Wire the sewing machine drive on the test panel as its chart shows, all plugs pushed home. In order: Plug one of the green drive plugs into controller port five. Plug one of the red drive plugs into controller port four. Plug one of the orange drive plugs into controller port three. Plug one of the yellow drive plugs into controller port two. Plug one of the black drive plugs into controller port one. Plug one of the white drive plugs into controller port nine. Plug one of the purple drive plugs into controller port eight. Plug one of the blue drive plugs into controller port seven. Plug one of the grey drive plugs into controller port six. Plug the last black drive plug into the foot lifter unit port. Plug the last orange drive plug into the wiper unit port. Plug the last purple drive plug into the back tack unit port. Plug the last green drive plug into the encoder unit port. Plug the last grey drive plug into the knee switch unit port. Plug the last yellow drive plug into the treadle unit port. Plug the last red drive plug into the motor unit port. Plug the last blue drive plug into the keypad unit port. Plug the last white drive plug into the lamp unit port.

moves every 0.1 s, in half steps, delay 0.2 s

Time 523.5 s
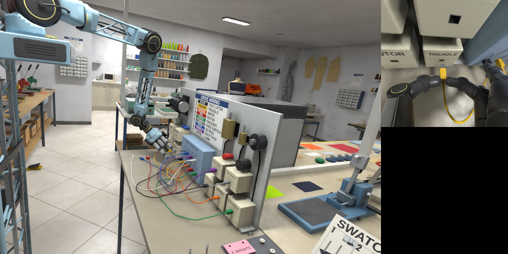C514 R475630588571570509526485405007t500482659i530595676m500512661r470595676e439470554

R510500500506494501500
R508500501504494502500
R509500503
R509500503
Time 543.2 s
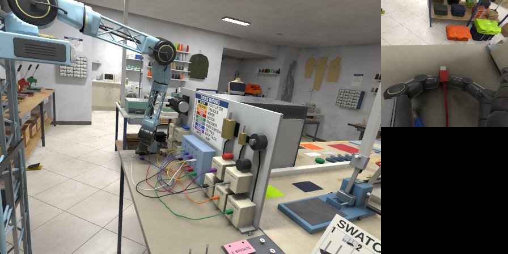C514 R443644598494571570597487522020t500477657i530624657m500520660r470624657e462483527

Rt500501499i500499501m500495497r500499501
Rt500508495i500494505m500485491r500494505
Rt500514491i500493506m500475483r500493506
R500500500t500516490i500492506m500474482r500492506
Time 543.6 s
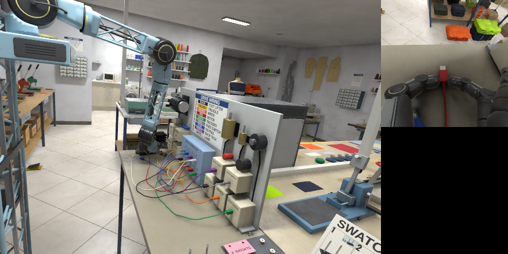C514 R443644598494571570597487522016t500478658i530624657m500517660r470624657e462482527

R500494500t500518490i500492506m500473484r500492506
R500486500i500492506r500492506
R500474500i500492505r500492506
R500466500t500517490i500492505m500476485r500492505
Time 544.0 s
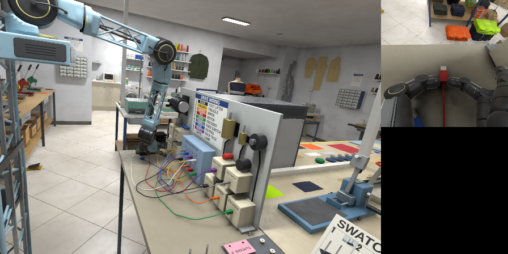C514 R444644598494571570597487522013t500479657i530615665m500515659r470617663e462482527

R500462500t500514492i500492505m500480489r500492505
R500464500t500510495i500492505m500486493r500492505
R500470500t500509496i500492505m500488495r500492505
R500478500i500491504r500492505
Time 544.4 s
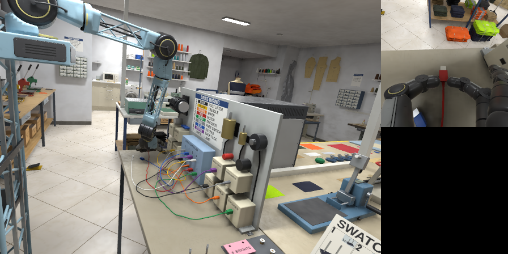C514 R444637598494571570597487522013t500479658i530605671m500515659r470608669e462476527

Rm500488494r500491504
R500496500
Ri500498501r500495502
hold
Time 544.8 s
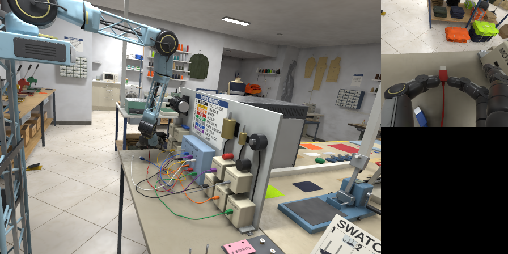C514 R443633598494571570597487522014t500479658i530596676m500515660r470598675e463472527

hold
hold
R501498502500506500500
R504494502500512500500e488494518
R506490505500522500500
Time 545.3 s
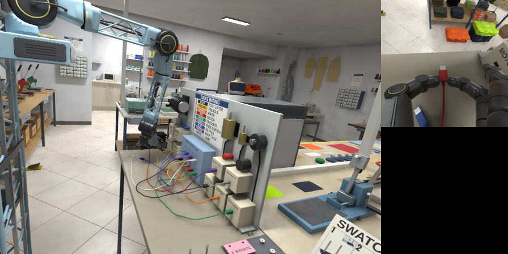C514 R444633598494571570597487522014t500479658i530594676m500515660r470595676e463472527

R510488508498528501500
R511486509497536500500t500511494m500485492
R513482508499540498500t500512493m500482490
R508484509499542498500t500514491m500479487
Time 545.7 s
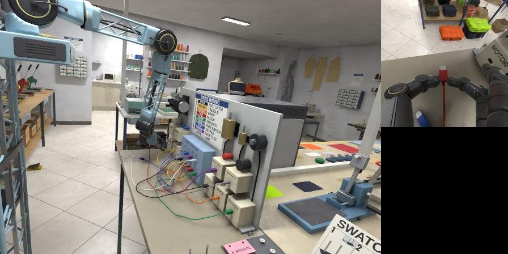C514 R445632599503571570599488509014t500479658i530594676m500515660r470595676e461470530

R511488509498542501500t500516490m500477485
R510490510498542501500t500518489m500474483
R511492509500542500500
R505496511499540498500t500520488m500472483e460502545
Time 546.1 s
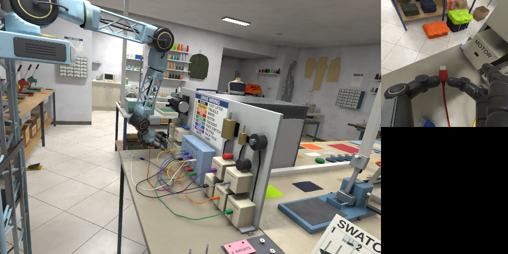C514 R448629600521572566598488481013t500479658i530594676m500515660r470595676e456467536

R505500511499540498500
R504502512499542498500t500519489m500471481
R505504511498542501500
R504504512498542501500
